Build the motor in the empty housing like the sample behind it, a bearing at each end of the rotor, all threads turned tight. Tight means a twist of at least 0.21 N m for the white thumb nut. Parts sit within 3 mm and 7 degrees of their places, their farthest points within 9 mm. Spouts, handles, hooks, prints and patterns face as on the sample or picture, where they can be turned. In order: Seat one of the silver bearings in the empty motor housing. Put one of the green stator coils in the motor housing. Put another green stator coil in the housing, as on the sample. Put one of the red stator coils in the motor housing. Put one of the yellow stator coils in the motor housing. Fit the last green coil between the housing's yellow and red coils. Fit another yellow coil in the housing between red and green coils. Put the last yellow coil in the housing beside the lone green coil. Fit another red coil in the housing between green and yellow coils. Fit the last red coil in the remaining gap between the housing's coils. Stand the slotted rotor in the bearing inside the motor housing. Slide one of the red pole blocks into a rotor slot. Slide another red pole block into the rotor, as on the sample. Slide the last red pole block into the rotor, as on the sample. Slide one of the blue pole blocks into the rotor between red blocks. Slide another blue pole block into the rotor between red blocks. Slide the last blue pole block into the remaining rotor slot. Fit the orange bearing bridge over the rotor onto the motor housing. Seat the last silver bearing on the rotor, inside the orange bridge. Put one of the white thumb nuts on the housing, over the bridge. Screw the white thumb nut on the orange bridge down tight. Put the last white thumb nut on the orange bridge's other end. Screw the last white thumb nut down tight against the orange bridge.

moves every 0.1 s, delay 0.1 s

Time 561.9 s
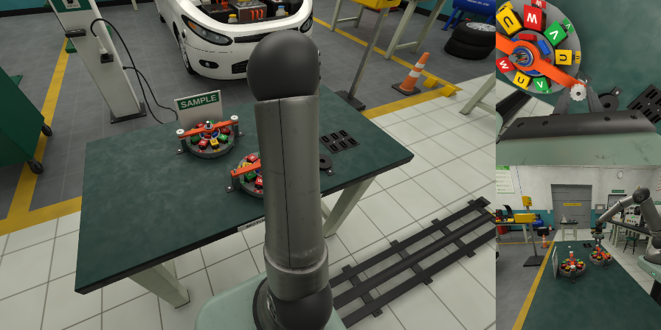C549 R542643391500600500555500583030e511535322

R500501500500528500500
R500501500500515500511
R500501500500506500500
hold
R500500500
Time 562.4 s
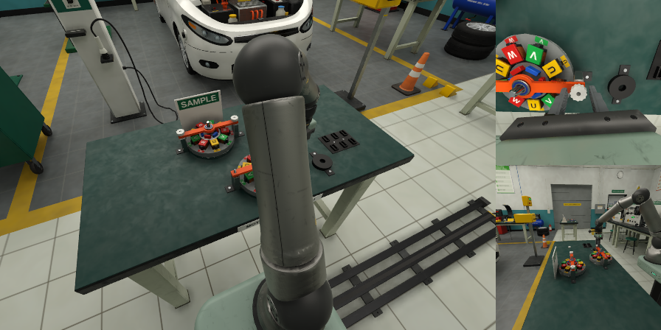C549 R542643391500600500586500550041e507536323

R500500500500498500500
R500500500500492500500
R500500500500484500500
R500500500500469500500
R501500500500455500500
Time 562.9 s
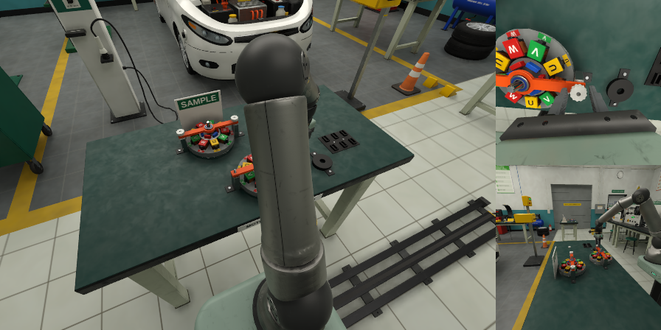C549 R542643391500600500579500561041e509536323

R500500500500449500500
R500500500500448500500
R500499500500448500500
R500500500500449500500
R500500500500449500500
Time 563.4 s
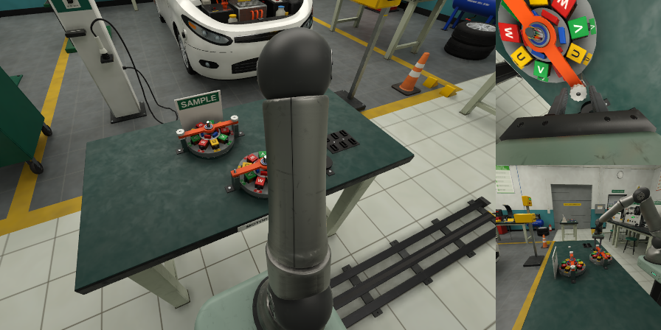C549 R542643391500600500498500600041e516533321

R500500500499448500500
R500500500499448500500
R500500501500448500500
R500500500500449501500
R500500500500449500500
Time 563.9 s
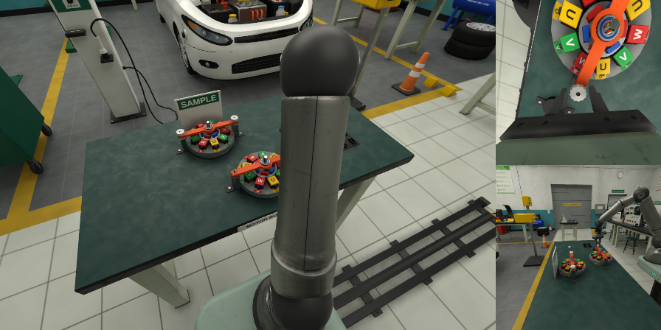C549 R542643391500600500415500553041e523532320

R500500500500448500500
R500500500500448500500
R500500500500448500500
R500500500500448500500
R500500500500449500500
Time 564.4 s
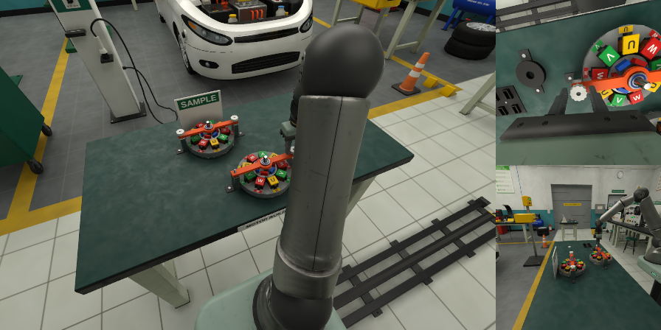C549 R542643391500600500409500458041e530532319

R500500500500449500500
R500500500500448500500
R500500500500448500500
R500500500500448500500
R500500500500448500500
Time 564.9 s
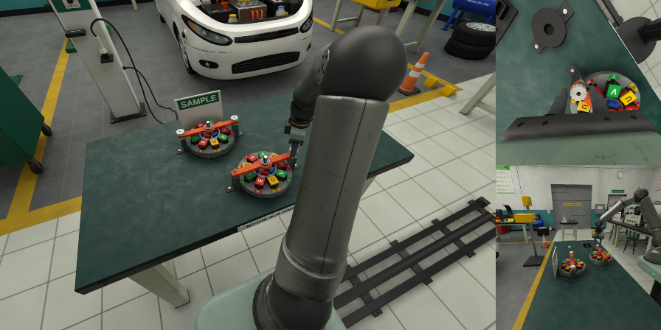C549 R542643391500600500485500401041e536532318

R500500500500449500500
R500500500500450500500
R500500500500453500500
R500500500500459500500
R500500500500472500500
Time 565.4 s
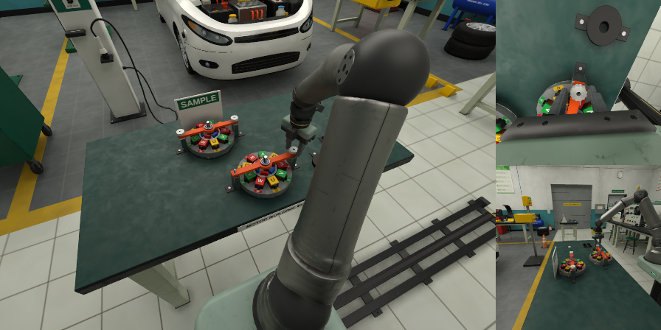C549 R542643391500600500573500431041e543533317

R500500500500486500500
R500500500500495500500
hold
hold
R500500500500500500460
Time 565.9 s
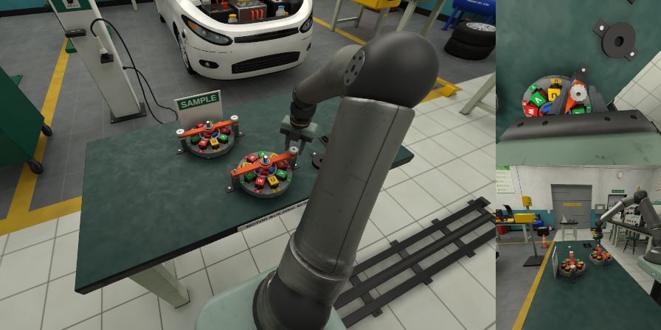C549 R542643391500600500589500454041e545533317

hold
hold
hold
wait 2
R500500500500515500500
R500500500500530500500
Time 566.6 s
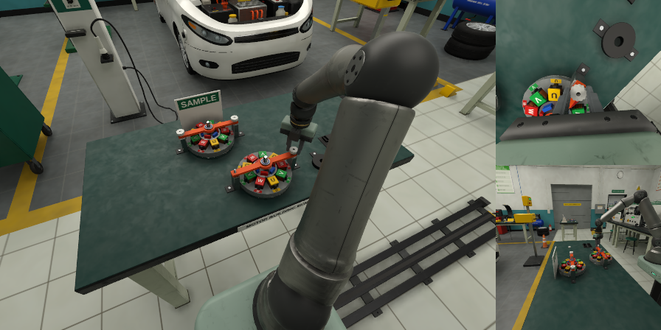C549 R542643391500600500587500452030e545533317

R500500500500540500500
R500500500500547500500
R500500500500550500500
R500500500500551500500
R499500500500551500500
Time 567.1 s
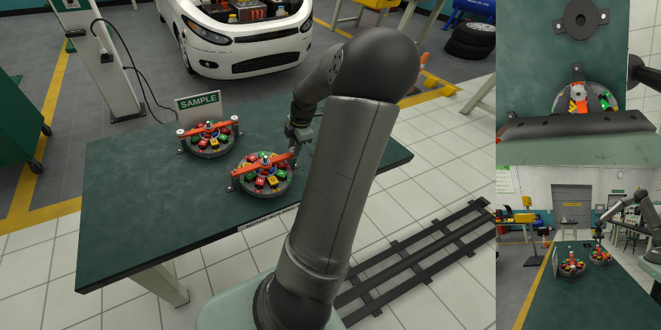C549 R542643391500600500522500403030e539532317

R499500500500550500500
R499500500500550500500
R500500500500551500500
R500500500500551500500
R500500501500550500500
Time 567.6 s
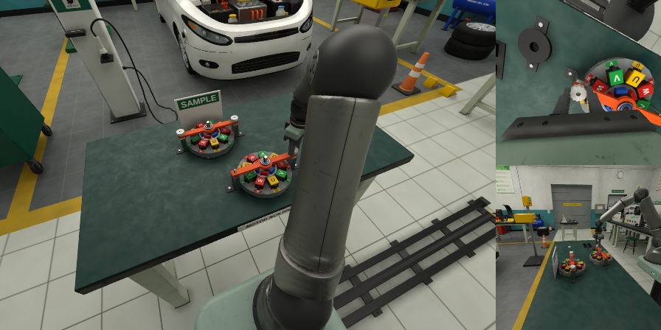C549 R542643391500600500432500427030e533532318

R500500501500550500500
R500500501500551500500
R500500501500551500500
R500500501500550500500
R500500501500550500500
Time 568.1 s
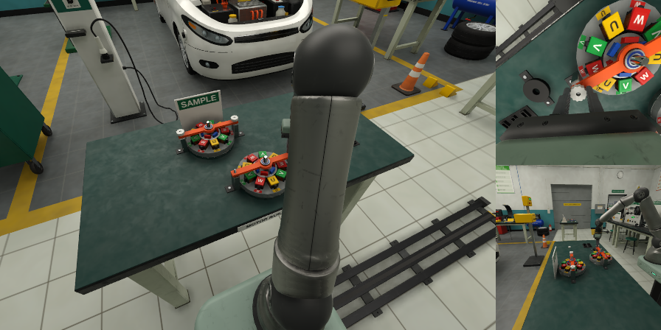C549 R542643391500600500401500514030e527532319

R500500501500550500500
R500500501500551500500
R500500501500551500500
R500500501500550500500
R500500500500550500500
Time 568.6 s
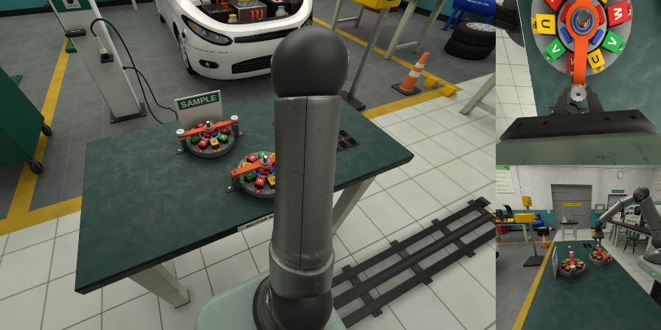C549 R542643391500600500456500590030e520533320

R501500500500551500500
R501500500500551500500
R501500500500550500500
R500500500500549500500
R500500500500546499500
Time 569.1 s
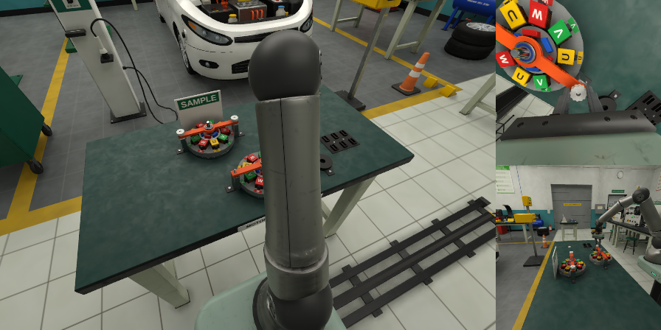C549 R542643391500600500548500588030e513535322

R500499500500540500500
R500499500500527500500e496502501
R500499500500514500511
R500499500500506500500
hold
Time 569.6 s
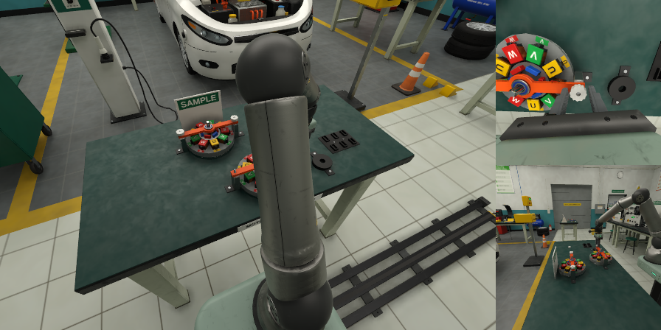C549 R542643391500600500586500551041e508536323

hold
R500501500500498500500
R500501500500492500500
R500501500500484500500
R501500499500469500500
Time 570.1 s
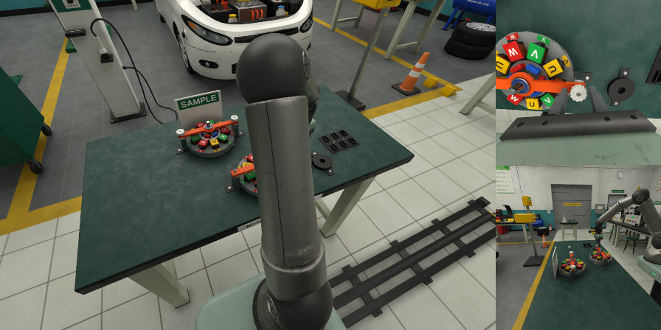C549 R542643391500600500582500557041e509536323

R500500499500455500500
R500500500500449500500
R500500501500449500500
R500500500500449500500
R500500500500448500500
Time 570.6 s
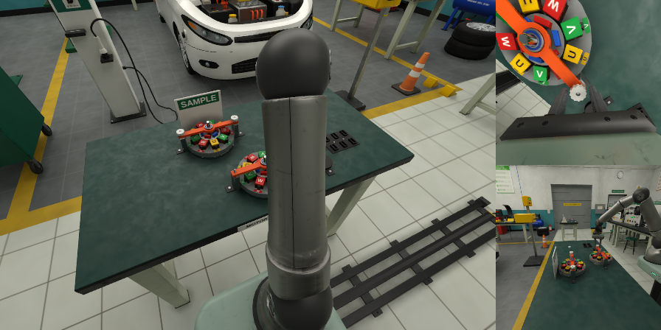C549 R542643391500600500509500600041e515534321

R500500500500448500500
R500500500500449500500
R500500500500449500500
R500500500500449500500
R500500500500449500500
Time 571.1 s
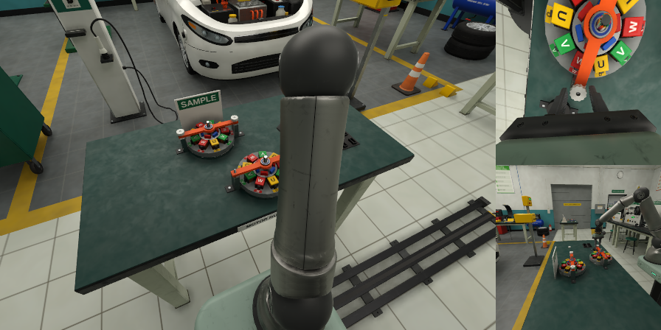C549 R542643391500600500422500562041e522533320

R500500500500449500500
R500500500500448500500
R500500500500448500500
R500500500500449500500
R500500500500449500500
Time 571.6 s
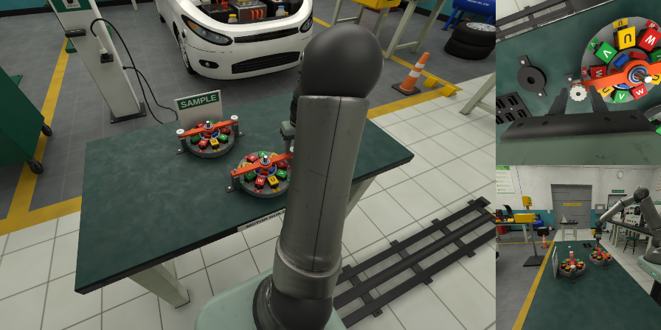C549 R542643391500600500405500469041e529532319

R500500500500449500500
R500500500500449500500
R500500500500448500500
R500500500500448500500
R500500500500449500500
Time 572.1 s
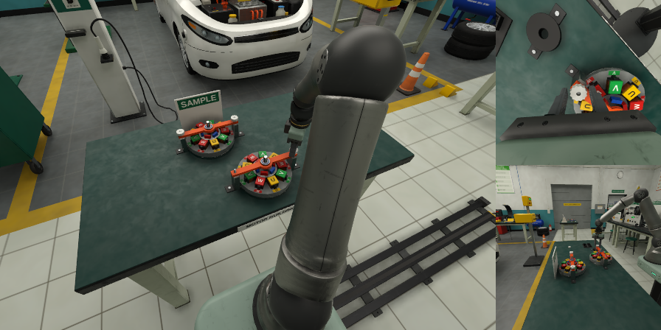C549 R542643391500600500474500403041e535532318

R500500500500449500500
R500500500500449500500
R500500500500449500500
R500500500500453500500
R500500500500460500500
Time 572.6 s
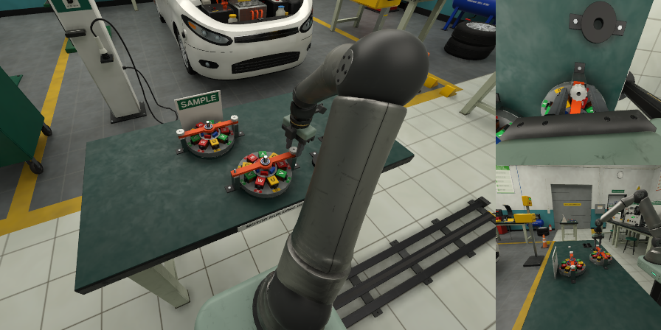C549 R542643391500600500565500424041e542533317

R500500500500473500500
R500500500500486500500
R500500500500494500500
hold
hold
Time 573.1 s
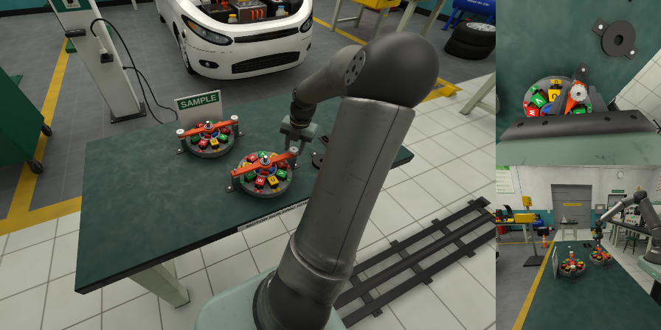C549 R542643391500600500588500452041e545533317

R500500500500500500460
hold
hold
hold
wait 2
R500500500500516500500
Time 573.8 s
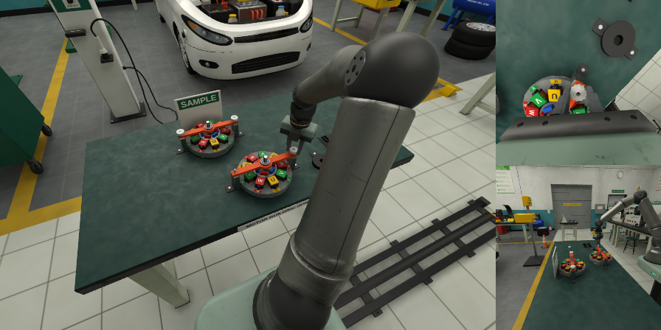C549 R542643391500600500588500452030e545533317

R500500500500533500500
R500500500500544500500
R500500500500550500500
R500500500500553500500
R500500500500554500500
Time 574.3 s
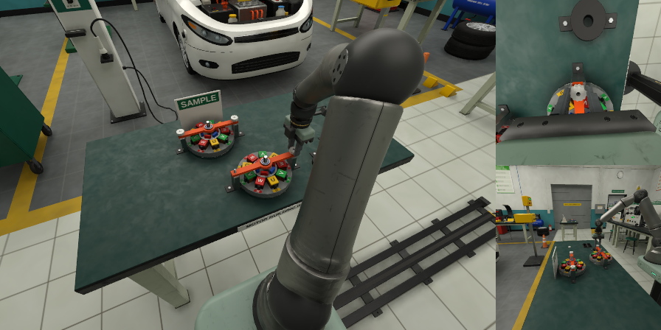C549 R542643391500600500534500406030e541533317

R500500500500555500500
R500500500500555500500
R500500500500554500500
R500500500500554500500
R500500500500554500500
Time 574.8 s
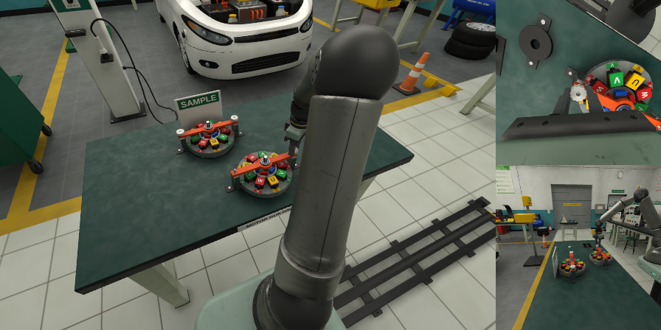C549 R542643391500600500436500423030e534532318

R500500500500554500500
R500500501500554500500
R500500501500554500500
R500500501500554500500
R500500501500555500500
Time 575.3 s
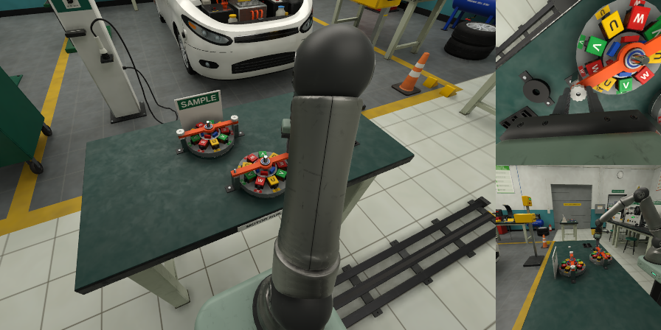C549 R542643391500600500401500516030e527532319

R500500501500555500500
R500500501500554500500
R500500500500554500500
R500500500500554500500
R500500500500554500500
